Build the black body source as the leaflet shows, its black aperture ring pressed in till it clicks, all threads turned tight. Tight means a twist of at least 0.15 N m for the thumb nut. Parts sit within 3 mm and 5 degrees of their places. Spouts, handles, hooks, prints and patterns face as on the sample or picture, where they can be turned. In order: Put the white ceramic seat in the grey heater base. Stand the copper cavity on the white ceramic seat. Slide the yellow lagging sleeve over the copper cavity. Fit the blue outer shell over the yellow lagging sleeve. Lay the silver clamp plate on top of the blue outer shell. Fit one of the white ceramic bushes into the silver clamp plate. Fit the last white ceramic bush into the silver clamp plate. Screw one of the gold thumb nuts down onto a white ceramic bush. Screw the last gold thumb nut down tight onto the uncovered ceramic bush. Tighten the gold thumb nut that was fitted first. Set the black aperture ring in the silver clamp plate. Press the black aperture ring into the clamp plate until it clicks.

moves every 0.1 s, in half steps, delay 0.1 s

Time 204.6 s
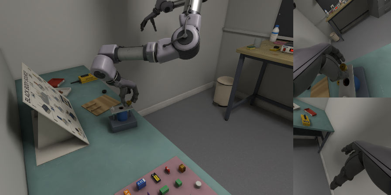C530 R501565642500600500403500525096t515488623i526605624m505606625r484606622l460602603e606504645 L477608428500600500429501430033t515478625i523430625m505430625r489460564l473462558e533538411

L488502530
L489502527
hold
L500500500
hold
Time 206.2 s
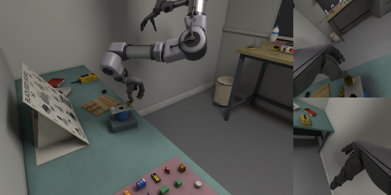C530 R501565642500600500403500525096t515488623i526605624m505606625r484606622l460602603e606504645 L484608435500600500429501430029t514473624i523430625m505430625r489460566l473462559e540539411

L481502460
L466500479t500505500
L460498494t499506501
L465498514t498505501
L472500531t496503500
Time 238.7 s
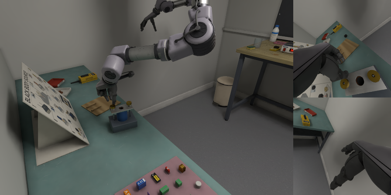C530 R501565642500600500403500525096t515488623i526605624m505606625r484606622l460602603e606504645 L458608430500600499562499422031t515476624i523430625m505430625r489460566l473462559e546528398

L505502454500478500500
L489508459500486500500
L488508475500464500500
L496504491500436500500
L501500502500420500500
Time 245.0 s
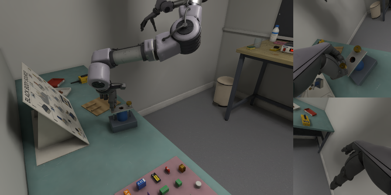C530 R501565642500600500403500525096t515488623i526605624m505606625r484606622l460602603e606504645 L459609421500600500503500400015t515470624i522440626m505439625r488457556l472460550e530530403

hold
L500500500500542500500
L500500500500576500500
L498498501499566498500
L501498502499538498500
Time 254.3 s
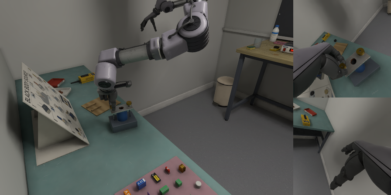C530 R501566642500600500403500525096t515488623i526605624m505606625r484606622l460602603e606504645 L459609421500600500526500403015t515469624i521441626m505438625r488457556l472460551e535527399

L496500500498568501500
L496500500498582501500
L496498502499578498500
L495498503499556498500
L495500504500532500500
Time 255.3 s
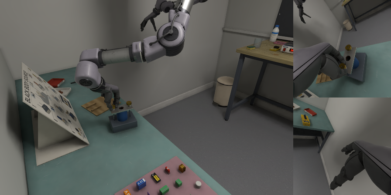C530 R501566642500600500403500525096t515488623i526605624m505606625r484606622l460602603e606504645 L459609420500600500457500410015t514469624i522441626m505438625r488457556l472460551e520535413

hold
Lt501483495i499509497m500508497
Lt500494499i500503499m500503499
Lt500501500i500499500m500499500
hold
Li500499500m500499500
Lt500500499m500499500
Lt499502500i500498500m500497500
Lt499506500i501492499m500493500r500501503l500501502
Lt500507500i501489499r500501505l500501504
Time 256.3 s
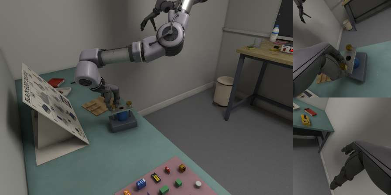C530 R501565642500600500403500525096t515488623i526605624m505606625r484606622l460602603e606504645 L459609420500600500457500410021t515473624i522438626m505435625r488457556l472460551e519535413

Lt500504500i501493499r500501505l500501505
Lt501500500i500498500m500499500r500501506l500501505
Lr500501505l500501504
Lr500501504l500501503
hold
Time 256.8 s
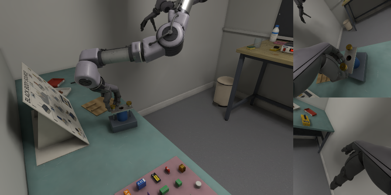C530 R501565642500600500403500525096t515488623i526605624m505606625r484606622l460602603e606504645 L458609421500600500457500410033t515477624i523429625m505429625r489459565l473462558e519535413

hold
L500500500500458500500t500502500i500498500m500498500
L500500500500418500500
L503498496499400498500
L499498503500398500500
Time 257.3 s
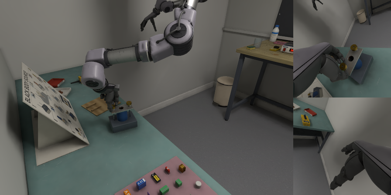C530 R501566642500600500403500525096t515488623i526605624m505606625r484606622l460602603e606504645 L459609420500600499494499400036t515479624i523427625m505428625r489460566l473462559e526532407

L499500503501398502500
L502500499501398502500
L500500500501404502500
L499500503502412504500
L500500504502414504500
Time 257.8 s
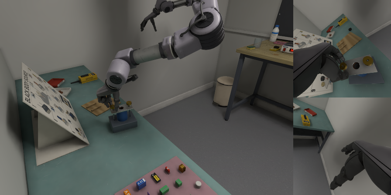C530 R501565642500600500403500525096t515488623i526605624m505606625r484606622l460602603e606504645 L458609420501600499579498439037t515479624i523427625m505427625r489460566l473462559e548525396

L499498503502416504500
L496498502499412503500
L498500501498406501500
L498500501498402501500
L497500499499398503500
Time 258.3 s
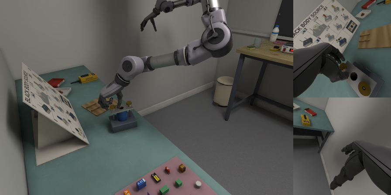C530 R501565642500600500403500525096t515488623i526605624m505606625r484606622l460602603e606504645 L458609421501600501599499516037t515479624i523427625m505427625r489460566l473462559e560539411

L497500499498396501500
L497500499498396501500
L497498499498412501500
L500498500497448499500
hold
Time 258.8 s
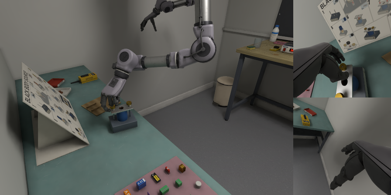C530 R501565642500600500403500525096t515488623i526605624m505606625r484606622l460602603e606504645 L457608421500600501559499581037t515479624i523427625m505427625r489460566l473462559e554551431

L502502499497496499500
hold
L500500500
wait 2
L499500498
hold
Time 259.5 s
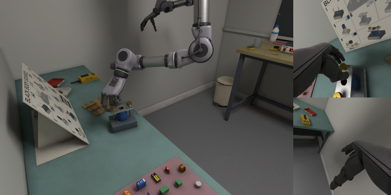C530 R501565642500600500403500525096t515488623i526605624m505606625r484606622l460602603e606504645 L458609421500600500557500582037t515479624i523427625m505427625r489460566l473462559e553551432

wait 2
Lt500497500i500502500m500502500
Lt500495500i500505500m500504500
Lt500495500m500504500
L502500499t500496500i500505500m500504500
Lt500496500i500505500m500504500
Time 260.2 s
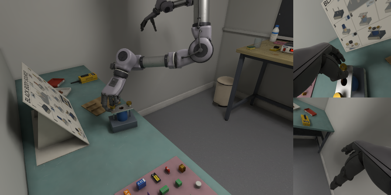C530 R501565642500600500403500525096t515488623i526605624m505606625r484606622l460602603e606504645 L458608420500600500557500582029t515475624i522431625m505431625r489460566l473462559e553551432

Lt500496500i500505500m500504500
Lt500501500i500505500m500504500
Li500505500m500504500
Li500505500m500504500
Li500500499m500504500
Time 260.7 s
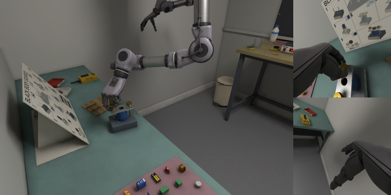C530 R501565642500600500403500525096t515488623i526605624m505606625r484606622l460602603e606504645 L458608420500600500557500582021t515474624i522438626m505438625r489460566l473462559e554551432

Li500499499m500505500
Lt500498500i500502500m500501500
Lt501490498i499507499m500503498r500500499l500500499
Lt501483495i499510497m500507496r500500497l500500497
L501500502500514500500
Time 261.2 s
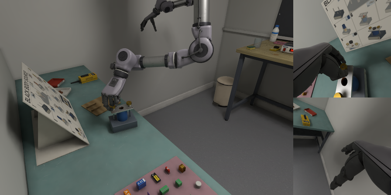C530 R501565642500600500403500525096t515488623i526605624m505606625r484606622l460602603e606504645 L458608420500600500557500582017t515472624i522440625m505440625r489460564l473462558e554551432

L501500502500554500500r500500497l500500498
L501500502500592500500t502486496r500500497l500500498
L501500502500606500500i499509497m500507497l500500498
L501500502503596501500t501483496i499511497m500508497r500500497l500500498
L501500502503566501500t501481494i499512496m500509496l500499498
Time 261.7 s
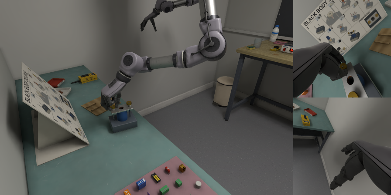C530 R501565642500600500403500525096t515488623i526605624m505606625r484606622l460602603e606504645 L458609420500600500597500523016t516471624i522440625m505441625r489460560l473462554e560540414

L501500502501534502500t501480494i499513496m500509496r500499497l500499498
L501500502500516500500l500499498
Lt500483494i499511496m500507497r500499498
L500500500502502499500t500483495r500499499l500499499
Lt500481494i499512496m500508497r500499499
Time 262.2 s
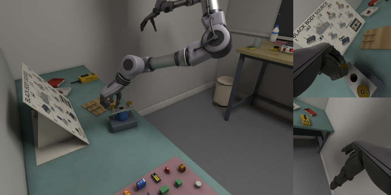C530 R501565642500600500403500525096t515488623i526605624m505606625r484606622l460602603e606504645 L458609421500600500600500507015t516471624i522440626m505441625r488459557l473461552e560537409

Lt500479493i499512495m500509496r500499499l500499499
hold
L501500502500512500500
L503500501500546500500
L503500501500574500500
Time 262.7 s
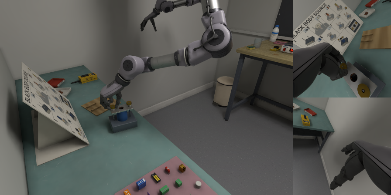C530 R501565642500600500403500525096t515488623i526605624m505606625r484606622l460602603e606504645 L458609421500600500600500493015t515471624i522440625m505441625r488457556l472460551e558535406

L502500499500566500500
L500500500500540500500
L500500500500518500500
L500500500500508500500
hold
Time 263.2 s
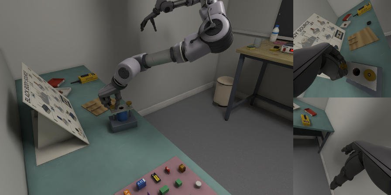C530 R501565642500600500403500525096t515488623i526605624m505606625r484606622l460602603e606504645 L458609421500600500592500461015t515471624i522440625m505441625r488457556l472460551e554529399

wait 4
L501500502
hold
hold
L503502501499536498500
L503502501499570498500
L502500499502570499500
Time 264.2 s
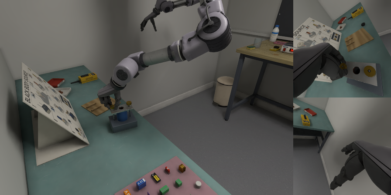C530 R501565642500600500403500525096t515488623i526605624m505606625r484606622l460602603e606504645 L458609421500600499579499439015t516470624i522440625m505441625r488457556l472460551e549525396

L503500501503550501500
L503500501502528499500
L503500501502512499500
L503500501500506500500
Lt498480494i499513496m500508497
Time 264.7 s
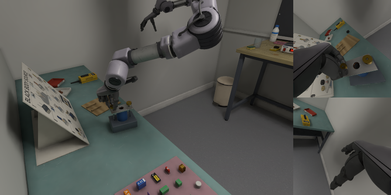C530 R501565642500600500403500525096t515488623i526605624m505606625r484606622l460602603e606504645 L458609421499600500562500421015t516470624i522440625m505441625r488457556l472460551e543524395

hold
hold
hold
L502502499499544498500
L502502499499584498500
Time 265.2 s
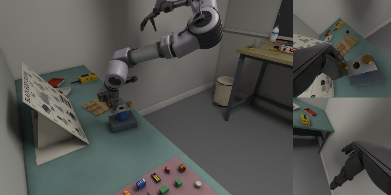C530 R501565642500600500403500525096t515488623i526605624m505606625r484606622l460602603e606504645 L458609421500600500559500419015t516470624i522439626m505440625r488457556l472460551e543524395

L503500501502572499500
L503500501502540499500
L503500501499518498500
L502502499499510498500
Lt497480493i499513495
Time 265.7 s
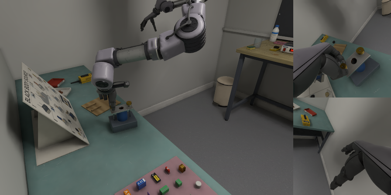C530 R501565642500600500403500525096t515488623i526605624m505606625r484606622l460602603e606504645 L459609421500600500518500402015t516471624i521441625m505440626r488457556l472460551e533528400

hold
hold
L497500499498530501500
L499500498498558501500
L496500497500570500500i499511496m500511495
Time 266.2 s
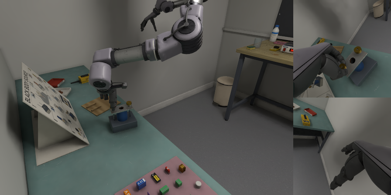C530 R501565642500600500403500525096t515488623i526605624m505606625r484606622l460602603e606504645 L459609421500600500497500400015t516470624i521441625m505439626r488457556l472460551e529531404

L497500499500568500500
L500500500500552500500
L500500500499532498500
L496500500499516498500
L496500500498508501500
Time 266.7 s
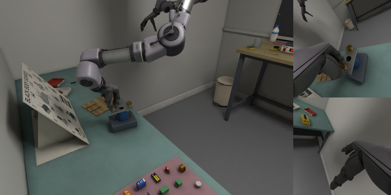C530 R501565642500600500403500525096t515488623i526605624m505606625r484606622l460602603e606504645 L459609420501600501460501408015t516471624i521442625m505440625r488457556l472460551e520535412

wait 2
Lt498485495i499508497m500508497
Lt499495499i500503499m500503499
Lt500501500i500499500m500499500
hold
Lt499501500m500499500
Li500500499
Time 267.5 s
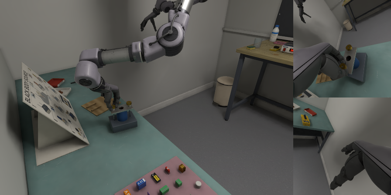C530 R501565642500600500403500525096t515488623i526605624m505606625r484606622l460602603e606504645 L459609420500600500458500409019t517472624i522439625m505438626r488457556l472460551e519535413

Lt499503500i500498500m500497500
Lt499507500i501491500m500491500r500501503l500501502
Li501489500m500492499r500502506l500501504
Lt500503500i501492500r500503507l500501505
Lt500499500i500498500m500499500r500501506l500501505
Lt500498500r500500504l500501504
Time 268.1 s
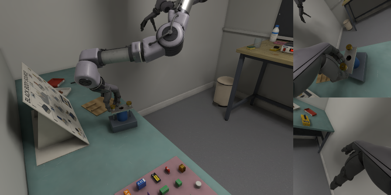C530 R501565642500600500403500525096t515488623i526605624m505606625r484606622l460602603e606504645 L458609420500600500458500409035t515479624i523428625m505429625r489460562l473461555e519535413

Lr500500503l500501503
hold
hold
L500500500500460500500l500500501
L500498500500420500500
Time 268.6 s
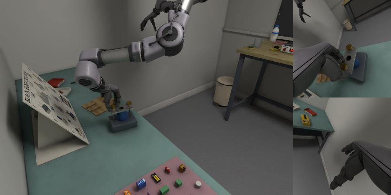C530 R501565642500600500403500525096t515488623i526605624m505606625r484606622l460602603e606504645 L458609421500600500468500405033t515477624i523429625m505429626r489460566l473462559e522534411

L504498498500404500500
L499500503501400502500
L499500503503400501500
L500500500503400501500
L500500500501408502500
